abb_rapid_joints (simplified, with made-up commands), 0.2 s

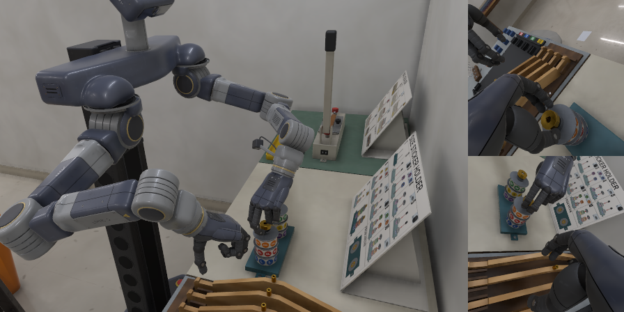R joints 91 71 -73 99 101 -84 -48, 396 -363 182, 0 0 -100, 60 80 0, 65, tips 15 7 125, 24 87 125, 6 87 125, -10 40 66, -21 39 60. L joints -3 75 -77 62 99 -71 -53, 434 -163 130, 0 0 -100, 37 93 0, 32, tips 15 -22 125, 23 -69 125, 6 -70 125, -10 -42 56, -22 -42 51. Torso joints 589. Base. Camera 638 -874 697, -32 83 -45, 94 34 -5
T_ROB_R: MoveAbsJ [90.8,71.2,-72.7,99.0,100.9,-84.4,-47.6], v10, fine, tool0;
T_ROB_R: g_MoveTo 64.8;
T_ROB_R: Set_thumb [14.9,6.8,124.5];
T_ROB_R: Set_index [24.0,86.5,125.3];
T_ROB_R: Set_middle [6.5,86.7,125.4];
T_ROB_R: Set_ring [-9.8,40.4,65.8];
T_ROB_R: Set_little [-21.1,38.9,59.5];
T_ROB_L: MoveAbsJ [-3.3,75.2,-76.6,62.4,99.2,-70.7,-52.6], v10, fine, tool0;
T_ROB_L: g_MoveTo 32.3;
T_ROB_L: Set_thumb [15.5,-22.2,124.6];
T_ROB_L: Set_index [23.3,-69.1,125.2];
T_ROB_L: Set_middle [6.1,-69.8,124.8];
T_ROB_L: Set_ring [-9.7,-41.7,56.1];
T_ROB_L: Set_little [-21.8,-41.9,51.1];
Set_torso [588.8];
Set_base [0.0,0.0,0.0];

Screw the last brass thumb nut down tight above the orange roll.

T_ROB_R: MoveAbsJ [90.8,71.2,-72.7,98.9,100.9,-84.4,-47.7], v10, fine, tool0;
T_ROB_R: Set_thumb [14.9,6.6,124.5];
T_ROB_R: Set_index [24.0,86.1,125.4];
T_ROB_R: Set_middle [6.4,86.9,125.4];
T_ROB_R: Set_ring [-9.8,40.4,65.3];
T_ROB_R: Set_little [-20.9,38.8,59.6];
T_ROB_L: MoveAbsJ [-5.8,75.4,-76.2,60.2,98.5,-69.7,-51.8], v80, fine, tool0;
T_ROB_L: g_MoveTo 43.8;
T_ROB_L: Set_thumb [15.4,-16.3,124.1];
T_ROB_L: Set_index [23.2,-75.2,125.2];
T_ROB_L: Set_middle [6.1,-74.6,124.9];
T_ROB_L: Set_ring [-9.7,-40.6,61.8];
T_ROB_L: Set_little [-21.3,-39.8,55.6];
Set_base [-0.1,0.0,0.0];
